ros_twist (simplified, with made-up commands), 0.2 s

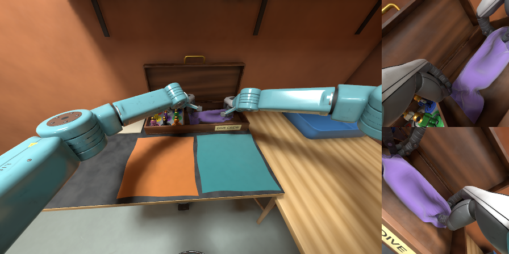R 689 -217 34, 22 -11 -97, 97 8 21, 0, tips 16 41 122, 21 55 125, 4 57 124. L 711 -31 40, 20 -10 -98, -94 26 -22, 0, tips 15 -43 122, 21 -55 125, 5 -53 123. Base. Head -3 43. Camera 184 -4 427, 73 -4 -68, -5 -100 0

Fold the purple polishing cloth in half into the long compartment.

right_twist: {linear: {x: -0.017, y: -0.003, z: -0.012}, angular: {x: 0.07, y: 0.09, z: -0.01}}
right_gripper: {position: 0.000}
right_thumb: {thumb_x: 0.000, thumb_y: 0.000, thumb_z: 0.000}
right_index: {index_x: 0.000, index_y: 0.000, index_z: 0.000}
right_middle: {middle_x: 0.000, middle_y: 0.000, middle_z: 0.000}
left_twist: {linear: {x: -0.015, y: 0.000, z: -0.020}, angular: {x: 0.07, y: 0.14, z: 0.09}}
left_gripper: {position: 0.000}
left_thumb: {thumb_x: 0.000, thumb_y: 0.000, thumb_z: 0.000}
left_index: {index_x: 0.000, index_y: 0.000, index_z: 0.000}
left_middle: {middle_x: 0.000, middle_y: 0.000, middle_z: 0.000}
cmd_vel: {linear: {x: 0.000, y: 0.000}, angular: {z: 0.00}}
head: {pan: 0.00, tilt: 0.00}
